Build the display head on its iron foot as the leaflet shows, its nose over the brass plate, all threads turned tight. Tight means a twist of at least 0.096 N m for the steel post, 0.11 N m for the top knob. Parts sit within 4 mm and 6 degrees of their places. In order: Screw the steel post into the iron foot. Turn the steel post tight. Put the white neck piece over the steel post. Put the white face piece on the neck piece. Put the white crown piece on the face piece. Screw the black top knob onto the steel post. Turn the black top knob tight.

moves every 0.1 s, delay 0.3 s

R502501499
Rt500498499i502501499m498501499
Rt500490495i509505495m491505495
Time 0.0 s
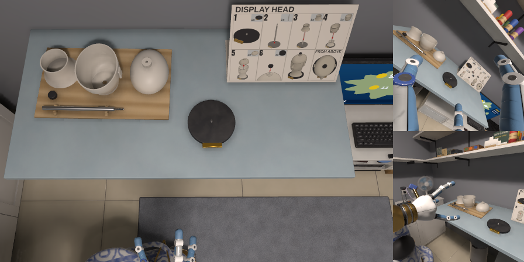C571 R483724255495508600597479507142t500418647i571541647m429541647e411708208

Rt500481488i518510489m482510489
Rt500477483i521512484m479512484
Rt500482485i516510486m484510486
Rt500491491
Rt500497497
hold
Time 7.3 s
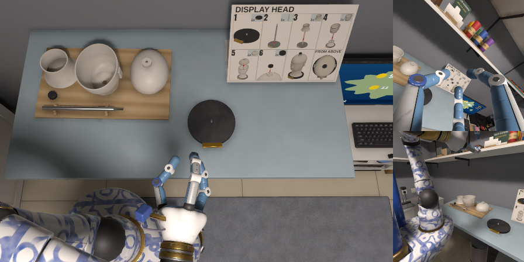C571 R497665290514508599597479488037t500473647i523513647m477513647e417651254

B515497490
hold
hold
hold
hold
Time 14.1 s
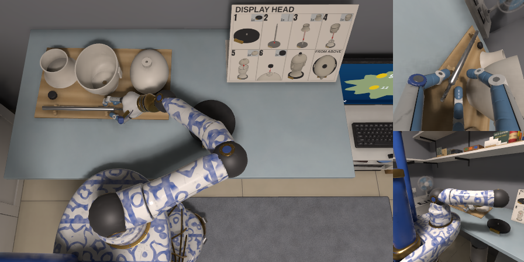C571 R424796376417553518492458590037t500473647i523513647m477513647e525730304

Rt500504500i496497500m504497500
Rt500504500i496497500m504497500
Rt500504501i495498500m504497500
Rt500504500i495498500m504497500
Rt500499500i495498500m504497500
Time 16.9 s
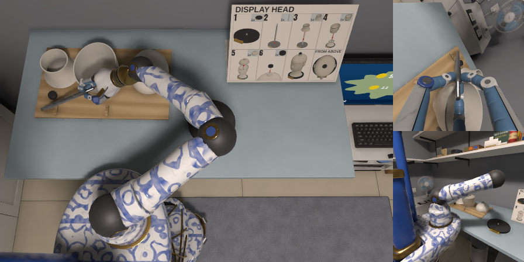C571 R406757376422562504472460587011t500485646i510507646m490508645e510695313

R458477494503501478500m509490494
R455480493503502478500
R454483493503502478500
R456486495503502479500
R464492496503502484500
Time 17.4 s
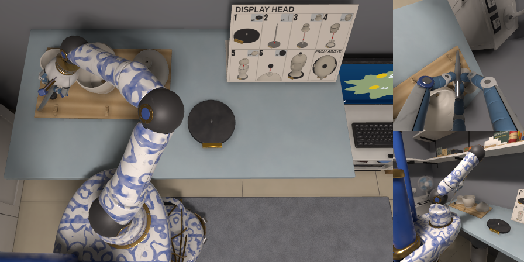C571 R384743373452587507459470586011t500485646i510507646m490508646e472665314

R475497497502502488500
R489501498m508489494
R498503500501500498500
hold
hold
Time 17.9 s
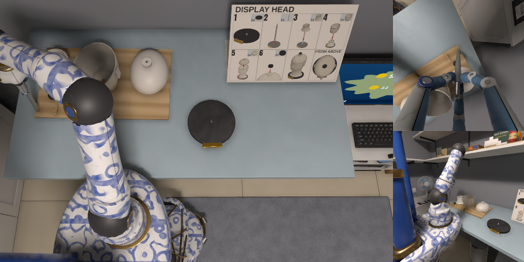C571 R364738371480597511454481587011t500485646i510507646m490508646e447662317

R504496500t500515492i488492492m511488492
R506487500t499521487i480487485m519483485e494509512
R516483498499499500500t499523486i478486483m521482483e500505508
R530485497
R543490495499499499500t499523486m522482482
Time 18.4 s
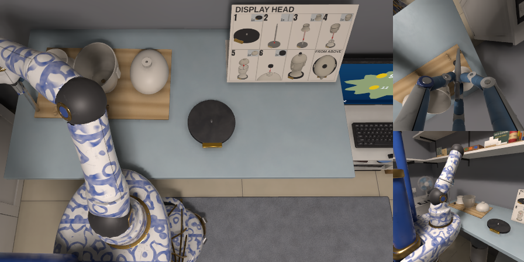C571 R364736372481597512454481587010t500485646i510507646m490507646e447662316

R553494494498499498500t499523486i480485484
R561496494498499498500e520495487
R566497493498498498500e522495485
R568497492498498498500e520496484
R568497491498499498500e517497484
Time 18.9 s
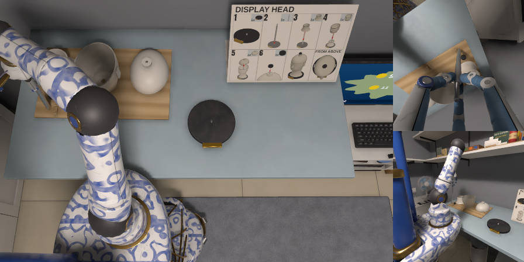C571 R383730370483598510452483586010t500486646i509507645m490507645e458656305

R567497491498499498500e516499486
R567497491498498498500e516501488
R567498491498498497500e517502491
R566498492498498497500t499523486i480486485m521481483e517503493
R566498492498498498500
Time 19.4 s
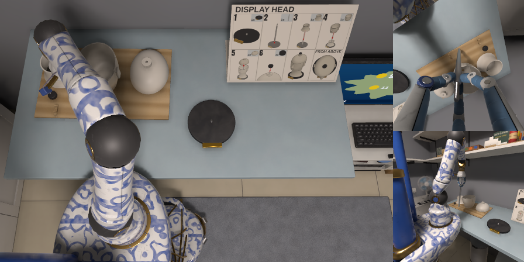C571 R417729367487599508449487585010t500486646i509507645m490507645e469652288

R566498492498498498500
R565498493498499497500
R565499493498499497500
R565499493498498497500t499523486i481486486
R566499493498498497500t499523486
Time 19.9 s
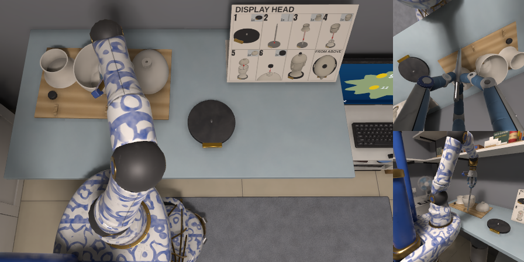C571 R451728364491599505446491584010t500486646i509507645m490507645e481655279

R565499493498498497500t499524485i482486486
R563499494e517510505
R560499494499499498500e516511506
R555500495499498497500e513509508
R546500496e509507510
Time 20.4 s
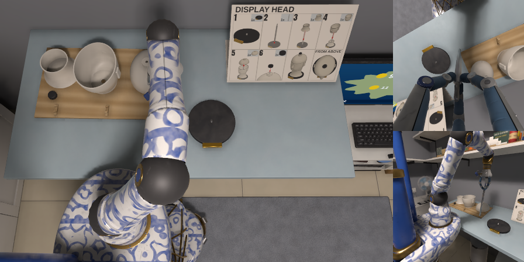C571 R485727361496600502443496582010t500486646i509507645m490507645e491660275

R537500497499499498500e507506510
R528500497499499498500
R520500498
R511501498t499524485i483486487
Rt499524485
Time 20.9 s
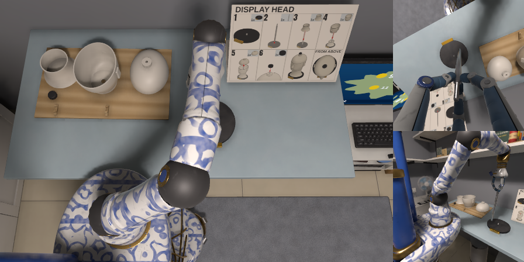C571 R508726359498600501442498581010t500486646i509507645m490507645e498664276

Rt499524485
R501500499t499524484
R502500500t499524484
R505502505t499524485
R508503510t499524485
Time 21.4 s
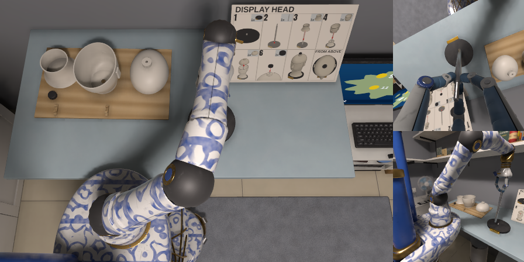C571 R513726358500600500441500581010t500486646i509507645m490507645e499665276

R510504514500500499500t499524485i484486488
R510505514t499524485
R508508510t499524485
R505509505t498524485
R503509500t498524484
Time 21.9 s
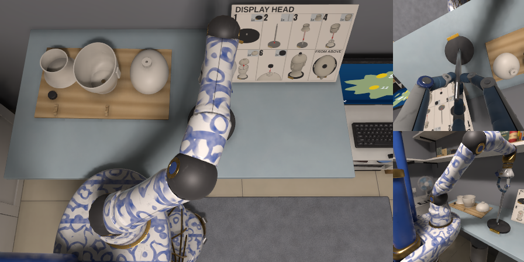C571 R516727363500600500441500581010t500486646i509507645m490507645e502668282

R501508499t498524484
R501507499t498524484
R501506499t498524484
Rt498524485
R502506498t498524485i485486489m520481483
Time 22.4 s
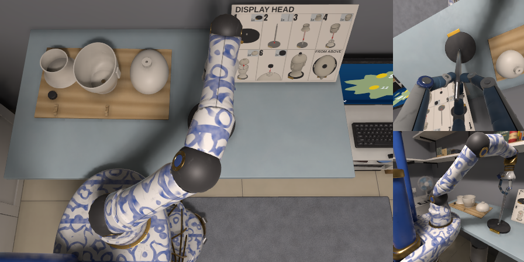C571 R517731366501600500442500581010t500486645i509507645m490507645e503670284

Rt498524485
Rt498524485m519481484
R501506498t498523486i486487490m518482486
R502505494t498521487i488488491m516483487
R504504490500497501500t499520489i490489493m514483489
R505504488500484501500t499519489i491490493m513484489e503502496
R504503490499468501500t499519490i491490494m512484490e508507497
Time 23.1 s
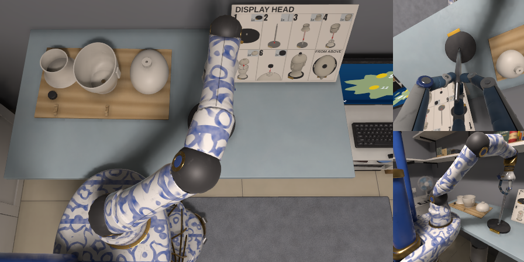C571 R517731365501600501441500581009t500486645i509507645m490507645e503669283

R503503493499455501500t499519490i492490495e511510501
R502503497499447501500t499519490i493491495m512486491e512512504
R501503498499444501500t499519490
R501503498499443501500t499519490m511486492
R501503498499443501500t499519490e512516507
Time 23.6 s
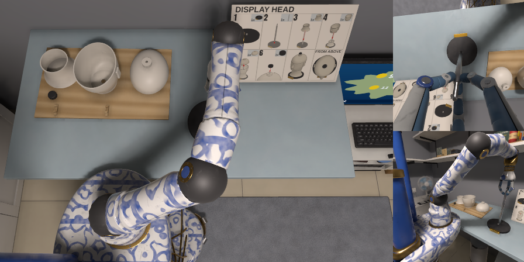C571 R518731361500600501414500551010t500485646i509506645m489506645e507672279

R502503499500444501500t499519490m511487492
R502503499500450501500t499519490
R502503499499459500500t499519490i494491495
R501503499499475500500t499519490
Rt499519490
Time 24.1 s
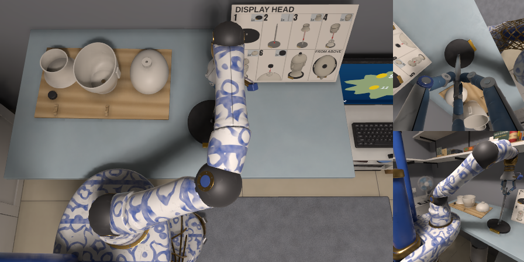C571 R518731361500600501412500452010t500485646i509506645m489506645e515681278

Rt499518490
Rt499518490
R500503499t499518490
R493503504t499518490
R486503508500502500500t499518490
R484503510500513500500t499518490i494490495e491493518
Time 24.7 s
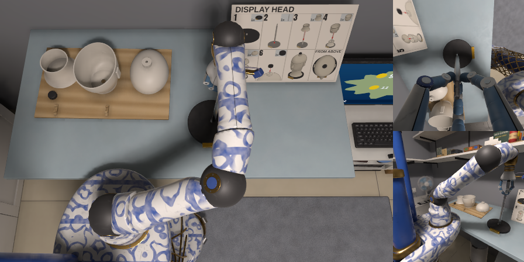C571 R518731361500600500437500423010t500485646i510506646m489506645e517684278

R487504508500527500500e489490517
R493504504500539500500e486485513
R498503500500545500500e485483509
R501503499500548500500
R502504499500549500500
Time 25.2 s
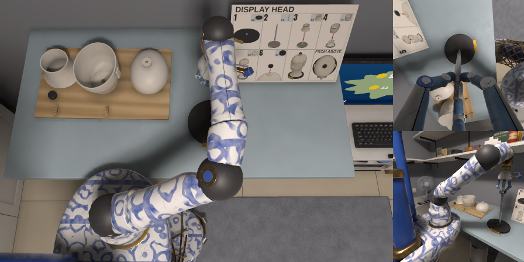C571 R511731365500600500418500442010t500485646i511505646m490506645e514681282

R502503499500549499500t499518490i492492494m511486491
R502503499500549499500e483485508
R502503499501549500500
R502503499501548500500
R502503499500543500500
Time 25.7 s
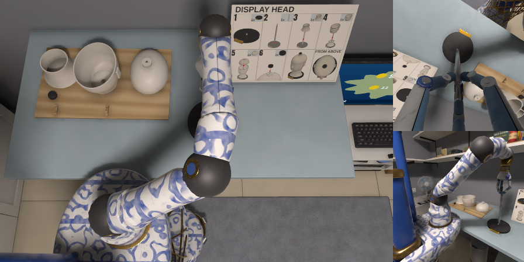C571 R511731366501600500403501526010t500486645i511506646m490507645e506673283

R502503499500535500500
R502503499500521500500t499517491i490492495
hold
hold
hold
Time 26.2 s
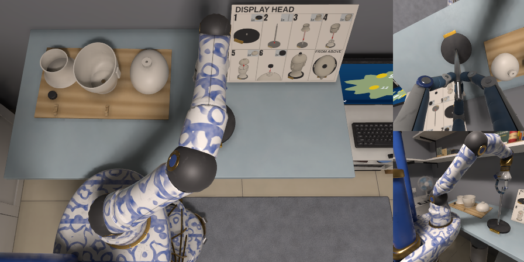C571 R511731366501600500443500582010t500486645i512506646m490507645e501668283

R504503491e499499499
R506503485500498501500
R506504483500484501500
R504504487500468501500
R502504492499455501500
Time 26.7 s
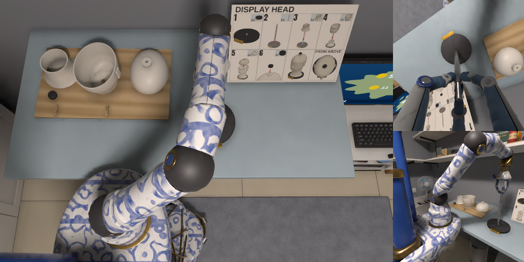C571 R512731364501600500448500586010t500486645i512506646m490507645e501667281

R502504496499447501500e515514503
R502504498499444501500e517517505
R501504499500443501500e516517507
R501504499500443501500e514517508
R501504498499444501500e513516509
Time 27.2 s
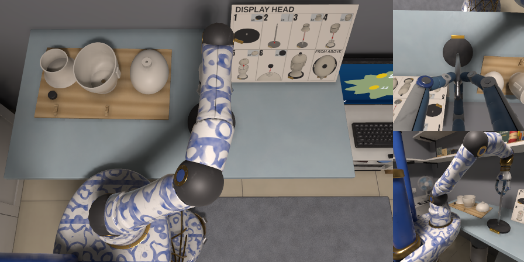C571 R513731360500600500405500531010t500485645i511506646m490506645e508673276

R501503498499450501500e510514510
R501503499499459500500
R501504499500475500500t499518491i490492494
hold
hold
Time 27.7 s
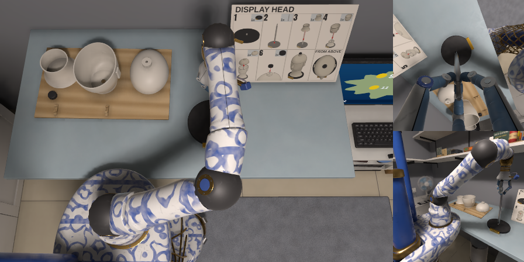C571 R513732360500600500420500439011t500486645i511506646m490506645e515682277

Rt499518490
R502500499
R504501502
R505503505
R506504507
